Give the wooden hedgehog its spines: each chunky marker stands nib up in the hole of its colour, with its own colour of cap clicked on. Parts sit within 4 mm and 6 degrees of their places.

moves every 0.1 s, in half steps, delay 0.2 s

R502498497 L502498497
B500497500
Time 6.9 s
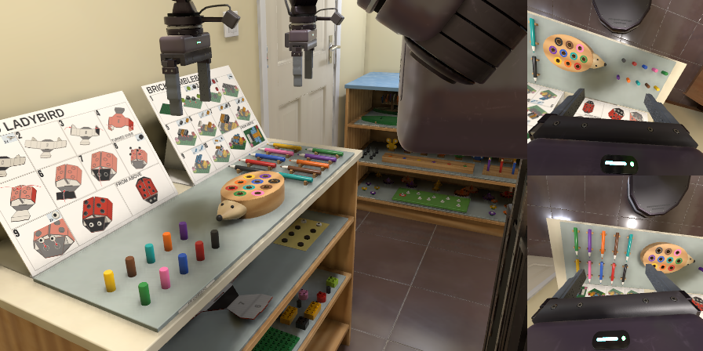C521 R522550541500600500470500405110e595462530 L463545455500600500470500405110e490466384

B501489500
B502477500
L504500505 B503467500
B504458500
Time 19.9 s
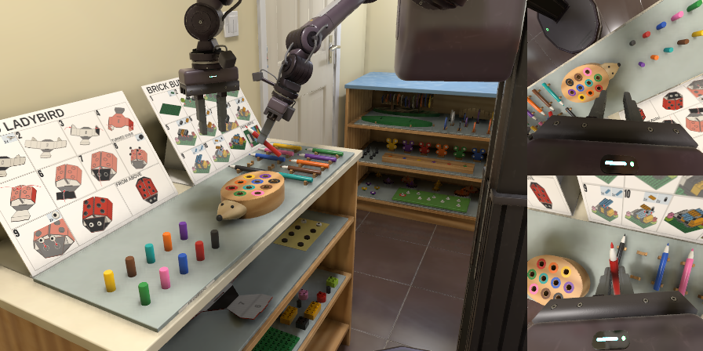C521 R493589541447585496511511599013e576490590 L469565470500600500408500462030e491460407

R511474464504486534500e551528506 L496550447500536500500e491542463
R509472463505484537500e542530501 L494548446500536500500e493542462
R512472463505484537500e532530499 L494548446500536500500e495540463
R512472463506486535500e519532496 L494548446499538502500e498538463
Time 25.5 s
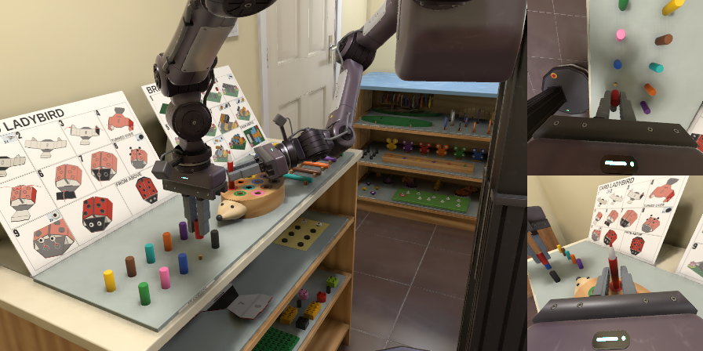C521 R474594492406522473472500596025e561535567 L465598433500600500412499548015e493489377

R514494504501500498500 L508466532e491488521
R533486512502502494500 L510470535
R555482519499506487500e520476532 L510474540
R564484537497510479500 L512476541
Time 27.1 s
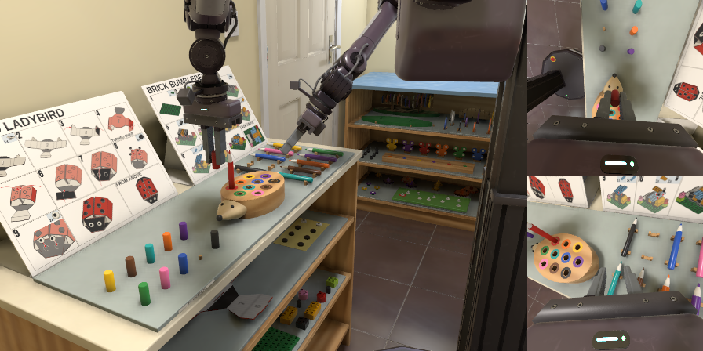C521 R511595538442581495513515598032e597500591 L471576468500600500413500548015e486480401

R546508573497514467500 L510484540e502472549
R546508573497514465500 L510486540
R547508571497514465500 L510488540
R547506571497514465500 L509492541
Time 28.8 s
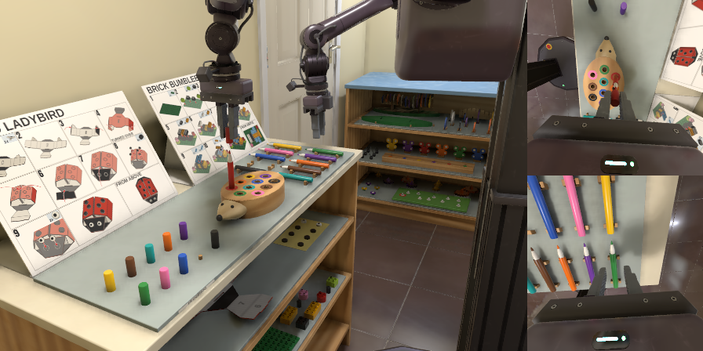C521 R537599582506600496548500588032e598495592 L476571492500600500412500548015e487477423

R500498496
hold
hold
hold
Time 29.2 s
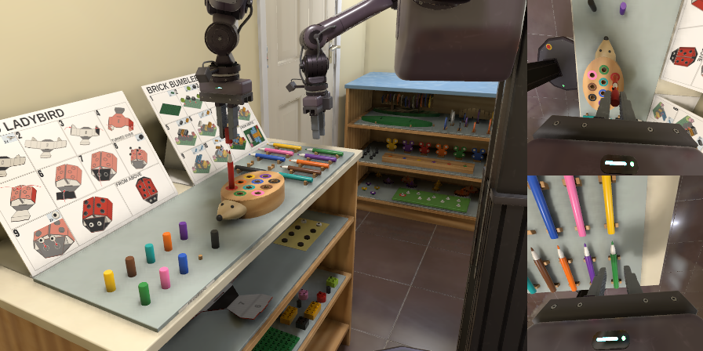C521 R537599581506600497548500588032e598495592 L476572492500600500412500548015e487477423

R506520494495502492500e468502501 L500510496
R511540490492502483500e443512499 L500522496
R509544489490500482500 L499530497
R511542490491500485500 L499532497
R510532492497500491500 L504530498
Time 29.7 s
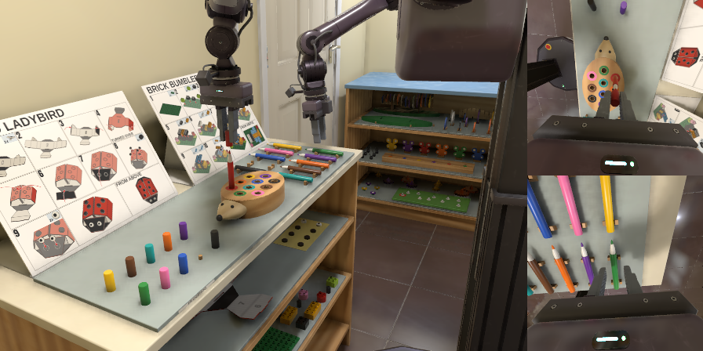C521 R538605580514599492548500588032e589497592 L476575492500600500413500548015e487479423

R509524494499500497468 L504526498e501510513
R508512495 L503524495
R504502498 L502524497
L501522498
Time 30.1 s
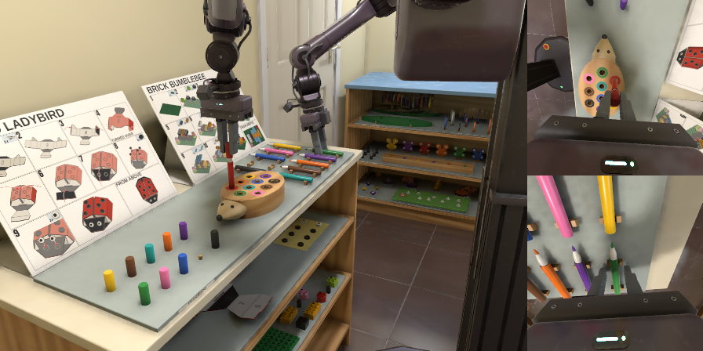C521 R540612579520597489549500587032e585500591 L476582492500600500412500548015e487482425

L500524496
L502524494
hold
hold
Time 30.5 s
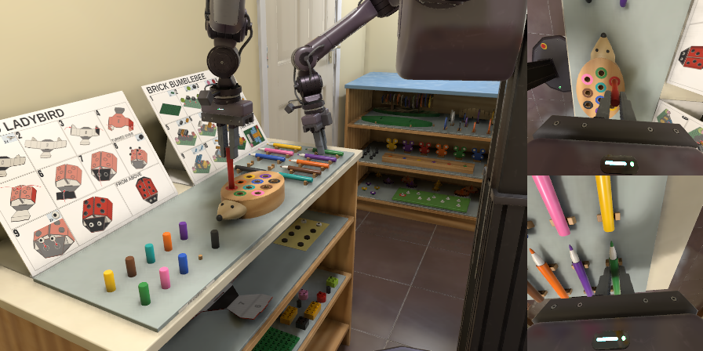C521 R541612579519598489549500587013e585500591 L476583492500600501412499548015e487483425

hold
hold
R498472496501496506500 L502510494
R496444495503494514500 L503500492500500500511
R495432490504490524500 L504498493
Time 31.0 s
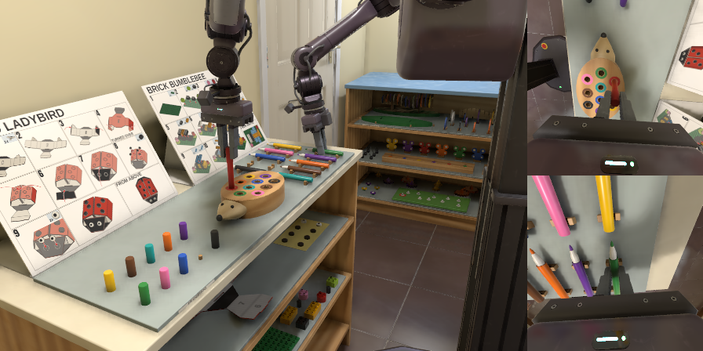C521 R540612579519598489548500588013e585500591 L476583492500600500412500548015e487483425

R490430482505488532500
R483436470506486535500 L503498495499500502500
R473444461504486534500
R464458453505486532500 L501494498
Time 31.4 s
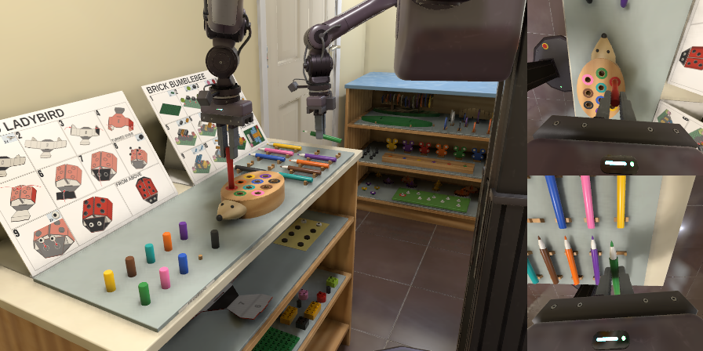C521 R537596576496600495539506592013e605493591 L476583492500600500412500548025e487483425

R458470447507486533500 L499484497
R458478444506486535500 L498460492
R459482442506486535500 L498444482500500500504
R460484441506484535500 L488466449
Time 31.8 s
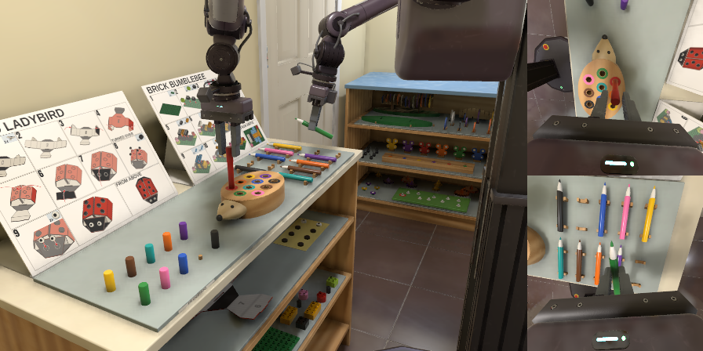C521 R528588565471596497526510596013e612491590 L475579491500600500413500548026e487480423

R460484441505484537500 L477500418
R457482441505486537500 L469520404e496500426
R455482440506486535500 L468526403e500502426
R457484441504486534500 L470526407e503508433
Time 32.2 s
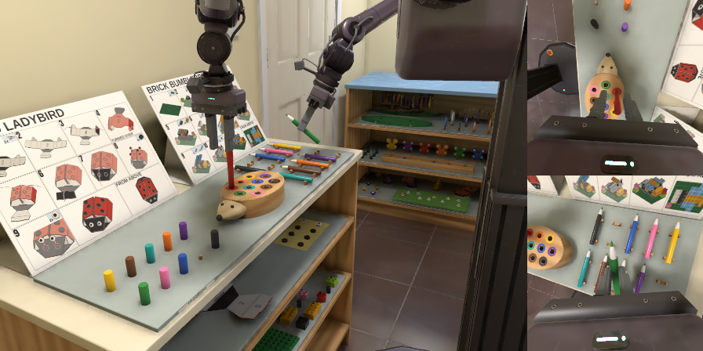C521 R519585552447585497512511599013e614491589 L471577476500600500412500548030e486478409

R459484442504486534500 L473528406e506508435
R459482442506484535500 L473528406e510504437
R459482442508484536500 L471526405
R459482442506486535500 L469526404
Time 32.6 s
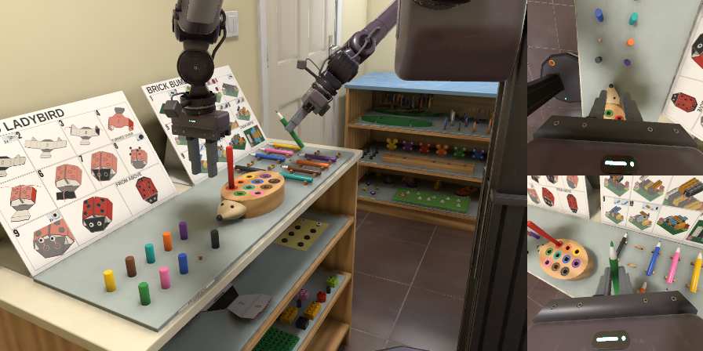C521 R509581539428569493498508600013e609495591 L464583455500600500412500548030e488479394

R460482443506486535500e433542500 L470528402
R465484451505488532500 L471528405
R472486463503492525500 L471526405e520524446
R485492479501496513500 L473526406
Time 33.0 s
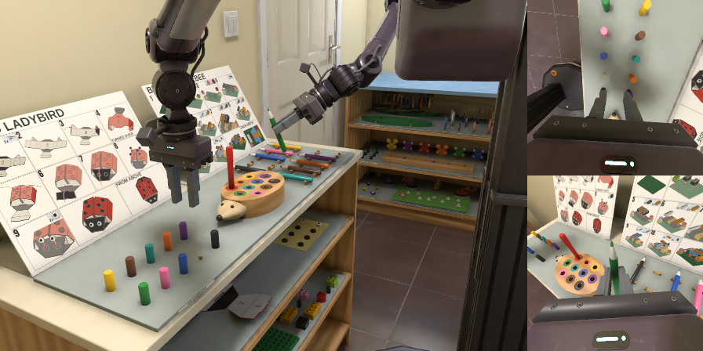C521 R500578527414549487486501599013e596503591 L457589434500600500412500548030e492481380

R497496493501498506500 L473526406
L471526408e518526464
L473526409
L476522420
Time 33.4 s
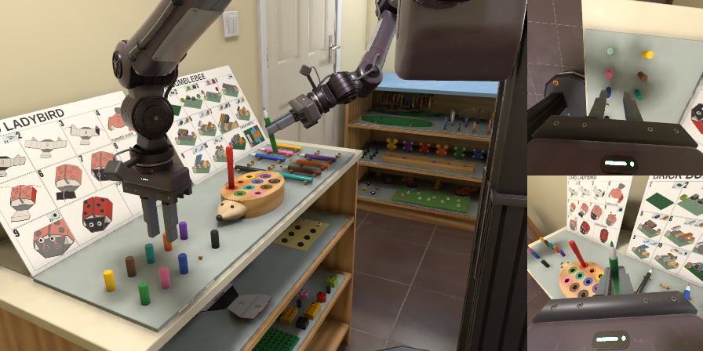C521 R498577525411544485484500599013e593506590 L450595413500600500413500548030e497487370

L481516440
L490508467
L498500492
hold
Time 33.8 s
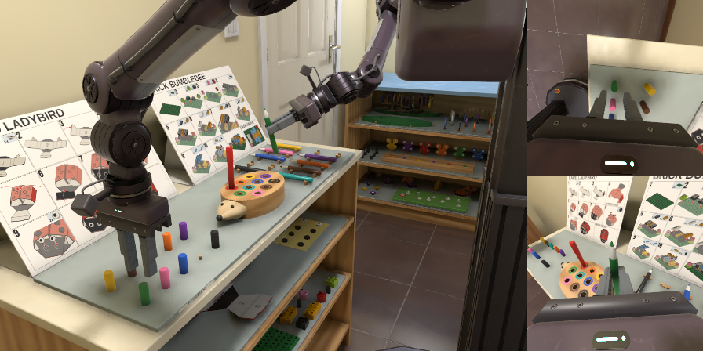C521 R498577525411544485484500599013e593506590 L446600399500600500413500548030e499489366

hold
R503498499
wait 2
L503498502
hold
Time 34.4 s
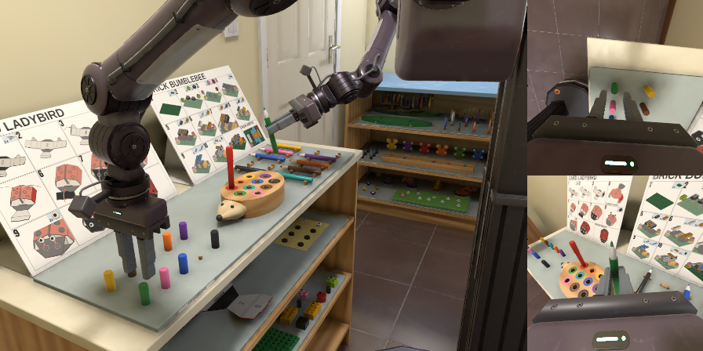C521 R498577525411544485484500599013e593506590 L446599399500600500412500548030e499489366

hold
hold
R493502467500498504500 L504516500
R483502434499496509500 L504536500
R475504413497494512500 L503542499
